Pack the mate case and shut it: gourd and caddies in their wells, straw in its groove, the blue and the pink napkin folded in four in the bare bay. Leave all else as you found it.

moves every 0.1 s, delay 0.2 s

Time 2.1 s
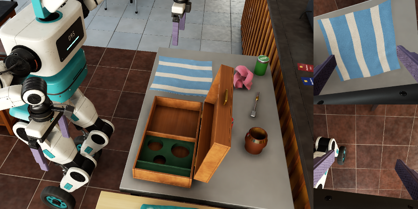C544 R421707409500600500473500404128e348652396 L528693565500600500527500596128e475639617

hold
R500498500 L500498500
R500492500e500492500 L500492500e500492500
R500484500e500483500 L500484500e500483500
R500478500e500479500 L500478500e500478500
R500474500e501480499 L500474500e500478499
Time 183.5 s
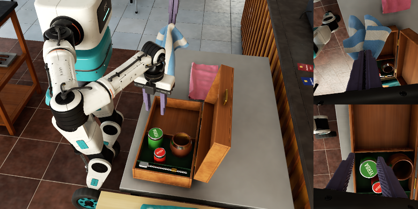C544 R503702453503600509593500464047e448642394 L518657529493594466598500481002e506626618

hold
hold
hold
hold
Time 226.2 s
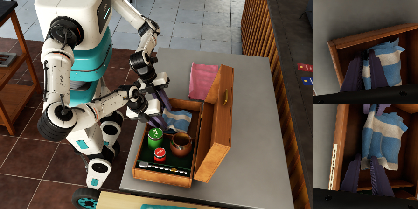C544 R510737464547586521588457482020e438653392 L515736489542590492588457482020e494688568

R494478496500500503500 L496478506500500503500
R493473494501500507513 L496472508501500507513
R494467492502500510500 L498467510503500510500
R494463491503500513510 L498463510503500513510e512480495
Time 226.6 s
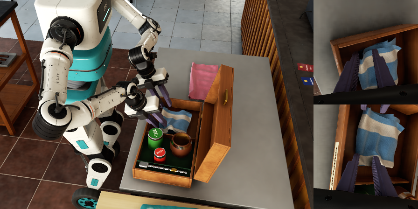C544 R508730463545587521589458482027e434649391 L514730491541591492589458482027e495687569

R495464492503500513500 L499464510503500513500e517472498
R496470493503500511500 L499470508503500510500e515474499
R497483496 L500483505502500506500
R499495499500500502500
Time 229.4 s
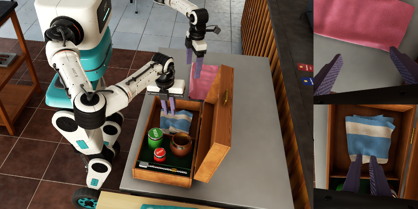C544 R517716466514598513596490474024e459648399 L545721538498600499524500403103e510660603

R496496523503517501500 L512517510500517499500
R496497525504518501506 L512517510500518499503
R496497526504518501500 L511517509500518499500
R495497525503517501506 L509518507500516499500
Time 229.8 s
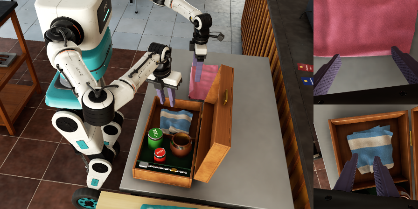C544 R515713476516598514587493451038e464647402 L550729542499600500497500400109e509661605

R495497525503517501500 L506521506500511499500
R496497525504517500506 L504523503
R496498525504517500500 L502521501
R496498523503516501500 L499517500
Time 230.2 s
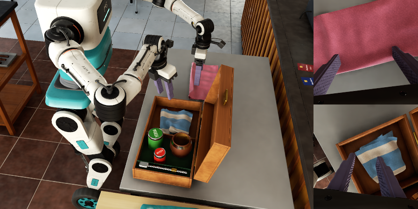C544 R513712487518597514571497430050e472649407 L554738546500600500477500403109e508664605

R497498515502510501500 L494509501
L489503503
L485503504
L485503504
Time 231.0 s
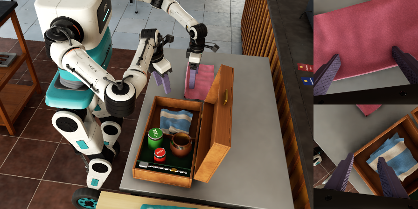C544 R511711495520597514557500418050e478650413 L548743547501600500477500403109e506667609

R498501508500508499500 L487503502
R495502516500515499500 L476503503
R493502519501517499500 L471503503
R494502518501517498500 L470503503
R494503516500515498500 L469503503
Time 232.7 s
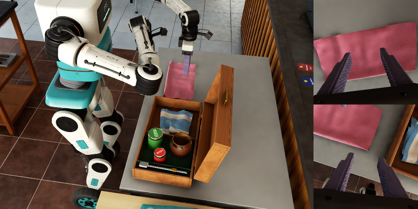C544 R506717522529596500501500400050e497658448 L540725545500600500484500401060e507661613

R524511540501505499510 L500500500
R525510535501503500500
R522509529501502500500
R513505517501501499500
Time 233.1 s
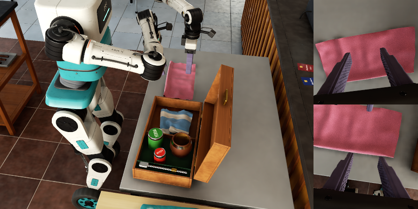C544 R512722541529596495487499401060e499661469 L541724545500600500484500401060e507660612

hold
hold
R501500499
R501500500
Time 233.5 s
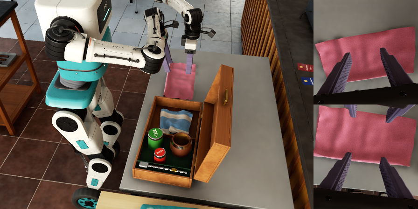C544 R518725549529596495484499401060e498662477 L541724545500600500484500401060e507660612

hold
R501500500
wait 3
R502514500e499503500 L500515500500499500500
R504529500500499500500e497509500 L501531501
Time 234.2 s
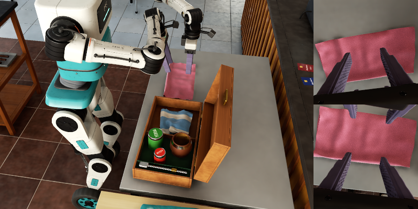C544 R518725549529596495484500401060e498662477 L541724545500600500484500401060e507660612

R505536500 L501539501
R504536500 L501538501
R502527500 L500528501
R501516500500499500485 L499516501500499500485
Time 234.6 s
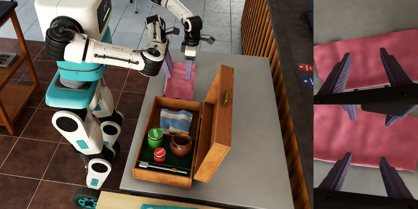C544 R520735549529596495485500401060e497666477 L542735546500600500485500401060e506665611

R499507500500500500500 L500507500
R499505499500501500490 L500504500500501500490
R499505500500500501490 L500504500500501500490
R499505500500499501490 L500504500500499500490
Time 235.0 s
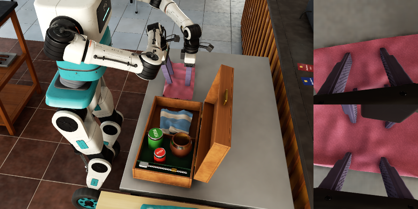C544 R521742549530595496485500401060e496669477 L542743546500600500486500401060e505668611

R500505499500500501490 L500504501500499500490
R500505499500501501490 L500504501500500501490
R500505499500500501490 L500504501500500501490
R499505499500499500490 L500504501500500500490
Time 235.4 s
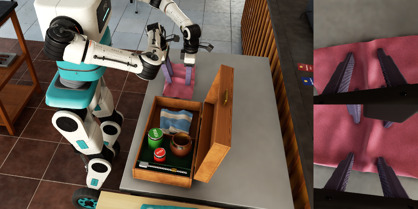C544 R521742549530595496486500401050e496669477 L542743545501600500486500401050e505668611

R499504499500500500490
R499504498500500501490 L500503501
R500503499500500501490 L499502501500500501490
R500501499500500501490 L500500501500500501490
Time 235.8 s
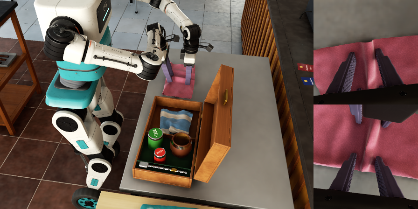C544 R521742549530595496486500401038e496669477 L542743546501600500485500401040e505668611

R500500499500500501490 L500499501500499500490
R500498499500500500490 L500498500500499500490
R500498500500500500491 L500498500500500500490
R500499500500500500490 L500499500500500500490
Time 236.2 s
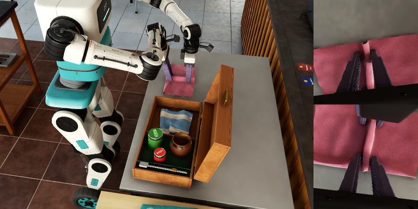C544 R521742549529596496486500401019e496669477 L542743546500600500486500401021e505668611

R500500500500500500490 L500500500500500500495
L500500500500500500495
R500500500500500500494
R500500500500500500494
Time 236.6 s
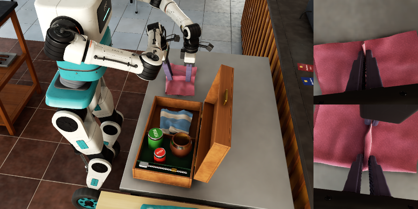C544 R520741549529596496486500401011e496669477 L542742546500600500486500401003e505668611

R500500500500500500494
hold
R500500500500500500495
R500500500500500500495
R500500500500500500495
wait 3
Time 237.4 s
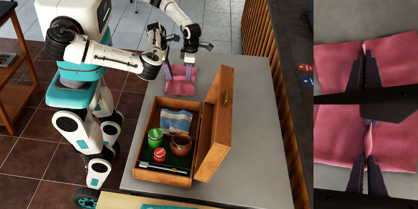C544 R520741549529596496486500401008e496669477 L542742546500600500486500401003e505668611

hold
R500492500 L500490501
R500482500 L500478501
R499469498500497500500e507482496 L501466501500497500500
R499458497499493500500 L501458502500493501500
R499453497499491500500 L501453503500491501500
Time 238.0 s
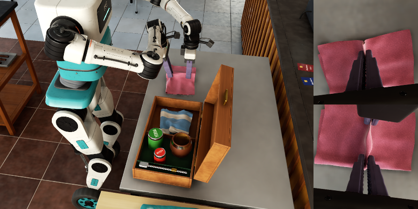C544 R520736549529596496487500401008e497668476 L542736546500600500486500401003e505666612

R499453497500492501500 L500453503501491500500
R499457497500493501500 L501457503501492500500
R499465497500493500500 L501464502500494501500
R499481499 L500480502500497501500
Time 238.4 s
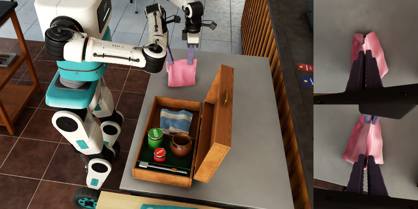C544 R520715547530596500499500400008e500658473 L542715547501600500499500400003e507658614

R500494500 L500494501500499500500
hold
hold
hold
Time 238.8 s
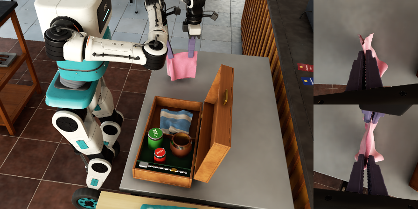C544 R520708547530595501504500400008e501653471 L542708548500600500504500400003e508654614

hold
hold
L501501499
hold
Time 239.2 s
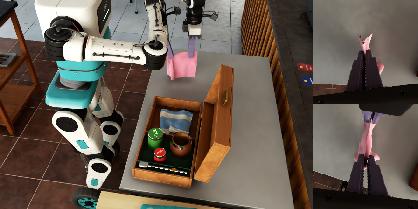C544 R520708547530595501504500400008e501653471 L542708548500600500504500400003e508654614

hold
hold
hold
hold
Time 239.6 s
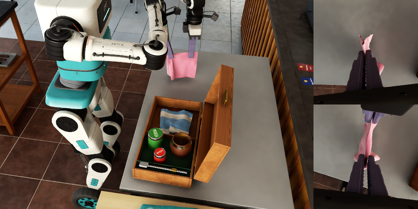C544 R520708547530595501504500400008e501653471 L542708548500600500504500400003e508654613

hold
hold
hold
hold
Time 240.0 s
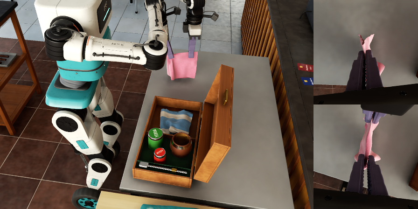C544 R520708547530595501504500400008e501653471 L542708548500600500504500400003e508654613

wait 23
R500495486499493500500e501494484 L498495492499492500500
R500491472498485500500e501489467 L496491483498485499500
R500489465497482499500e498492459 L495488478498483499500
R499488464497482499500e495494460 L494488477498482499500
R499488465497482500500e493493458 L495488478497481499500
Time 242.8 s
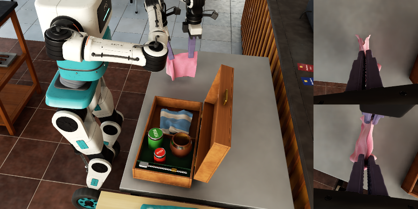C544 R520706541530595503515499401008e501651464 L541706544501600498515498401003e509654612

R500489465497482500500e491491460 L495490478497481499500
R501489465497482499500 L495490477497482499500e504494487
R500489465497481499500 L495491477498482499500e504485489
R500491464497481499500 L495492477498482499500e504486487
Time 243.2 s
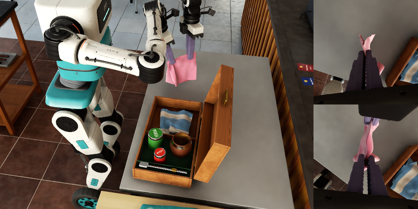C544 R520701526530595508542495409008e498648446 L539701534503600495542494409003e511653605

R502493463497482499500 L496493476497481499500
R504495458497482498500 L495494470497482498500
R505497454496482496500 L495494463497482496500
R506499451496483495500 L495497459497482494500
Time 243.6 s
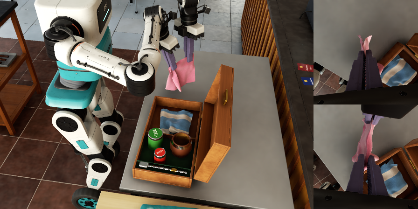C544 R521697510529595513565490425008e491645428 L537698524507600493565490425003e512648599

R507500451497483495500 L495499458497482494500
R507501452497482496500 L496501459497482495500
R508501452497482495500 L496501459497482495500
R508502451497482495500 L495501459496483495500
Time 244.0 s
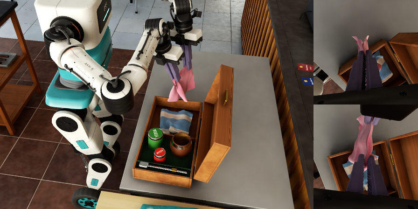C544 R524696489532593517582482445008e474646409 L535696507516598492582482446003e513646585

R508503452497482495500 L496503460496483495500
R510510458497485496500 L500510465497485496500
R512519466497488496500 L504519471498488496500
R508530481498493497500e487504496 L505531484499493497500e491521484
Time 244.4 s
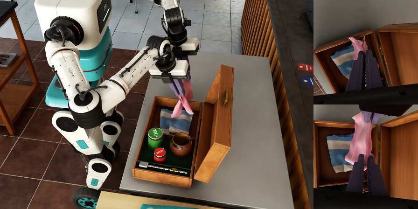C544 R527697468533592522592474470008e456646397 L534697489525597493592474470003e511646567

R501538494498498497500e492507498 L500538496499498497500
R490537502498500495500e486507496 L490537504498500495500
R479532505499501494500 L481533507498501494500
R474529505499501494500 L475530507499501495500e492540508
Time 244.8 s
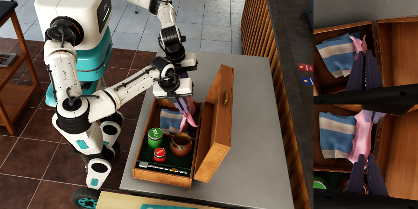C544 R531709459535591524593469482008e449648395 L535709480530595494593469482003e507653559

R474528505499500495500 L474529507500500495500e482555504
R475527505499500496500 L475528507500500496500e478553503
R475525505499500497500 L477525506500500496500e479543504
R476523506499500497500 L478524506500500497500e479536503
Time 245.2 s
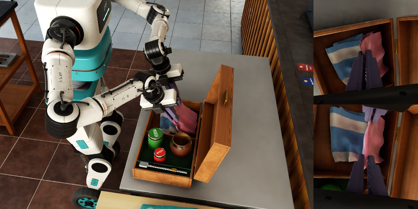C544 R521723461543588522590461482008e440650393 L525723483538592492590461482003e503669563

R478520505 L480521506500500498500e481529503
R486512503500501499500 L488513504e488517502
hold
hold
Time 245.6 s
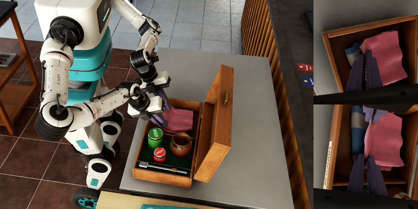C544 R511733463546586521588456483007e435652392 L515733485542590491588457482003e494686564

R500500500
hold
R500500500500500500510 L500500500500499500509
R500499500500501500505
R500499500500501501517 L500499500501501500521
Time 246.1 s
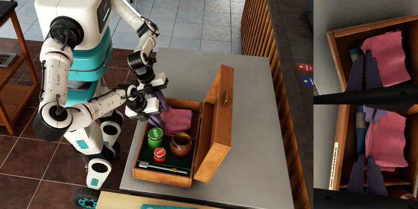C544 R509734463547586521588456483007e435652392 L514734485542590491588457482003e493687565

hold
R501497501 L500497499500500500500
R498492500 L498492501
R495486499500500500510 L496486503500499500505
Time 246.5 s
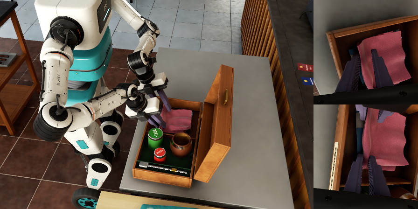C544 R509734463546586521588457482013e435652392 L514734485542590492588457481024e493687564

R493480497500500502500 L495480506500500502500
R493476494501500505512 L496476507501500505512
R495470490502500509500 L499470511502500509500e511485500
R496466487503500513509 L501465513503500513509e517476501
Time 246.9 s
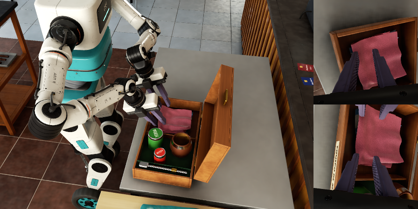C544 R507727462545587521589459482039e432649391 L512727487541591492589459482039e494686564

R497466488503500513500 L502466514503500514500e520470504
R497470490503500512500 L502471512503500512500e518470504
R498482494 L501482507502500507500e511480502
R499494498500499503500 L500494502
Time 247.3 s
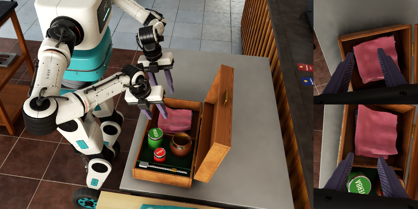C544 R505712457529593524595475481050e430644390 L512712493523597495595476481050e501677565

R500500499500500501500
hold
R501501500 L501500501500500500510
R511508503497500502500 L507499510497501502500
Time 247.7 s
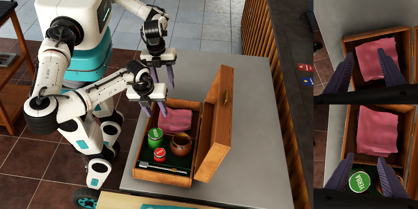C544 R505709456524594525596480481050e431644391 L512709494519598496596480480050e504672566

R523515505494501505500 L513498522494502505523
R533521507493501507500 L519499532492503507500
R537524508492502507500 L522498536491503508526
R531526507492502506500 L522497537490503509500e501503553
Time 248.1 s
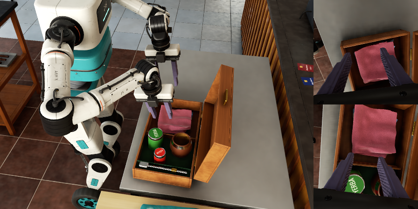C544 R512714457520596520597484481050e440647392 L516709500515598490597484480071e505673573

R524526504494501504500 L522496538490503509513e500496554
R515526501 L522496538490504509500
R507524500499500500500 L522496537491504508510
R503523500 L520496533492503507500
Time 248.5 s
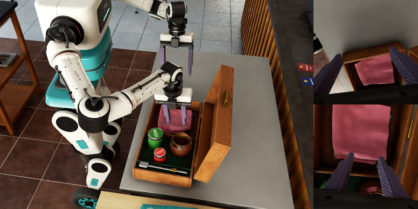C544 R524725460512599511598491481050e461653400 L526707517501597474597493477100e505675596

R502523499 L517496528493502507500
R501514499 L510498517495501504500
R500505500 L504500506
R500500500
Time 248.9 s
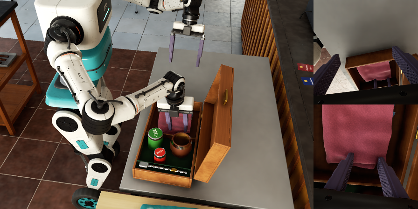C544 R525735460511599510598491481050e463658403 L534706530490592463596500473110e502675611

L500500500501500500500
hold
R500498500
R499485500e500492498
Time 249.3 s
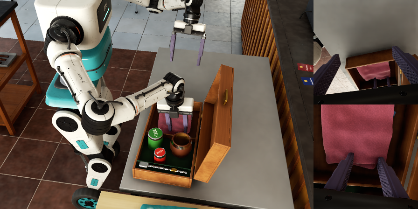C544 R526735460512599510598490481050e462658403 L534706531489592462596500473110e501675612

R497469501e499486496
R494457501e498481495
R493452500500501500506e497481495
R493456500500506501500
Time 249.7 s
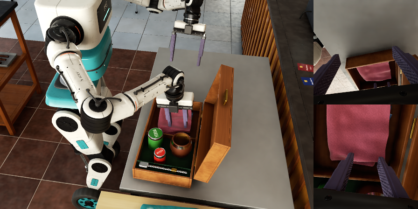C544 R525726460512599510598490481050e462655402 L534706531489592463596500473110e501675612

R492465499500511502511
R492470498501515502500
R492473498501517503516
R491474498501518503500
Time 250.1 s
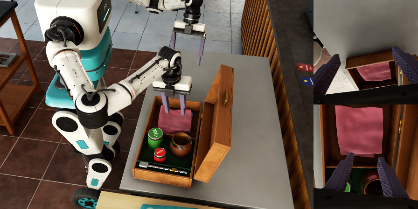C544 R521708460512599509595491469056e461648400 L534706531489592463596500473110e501675612

R491475497501518503505
R492475496501518503500
R493475497501517503505
R497476497501517502500
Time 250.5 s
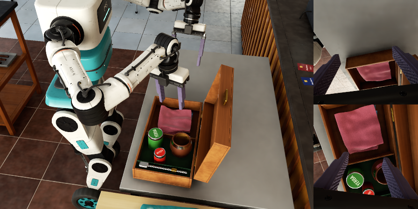C544 R517697458511599507583495444071e460644399 L534706531489592463596500473110e501675612

R500478496501518502504
R503480495501518502500
R507480495501517502500
R512481494501517499500
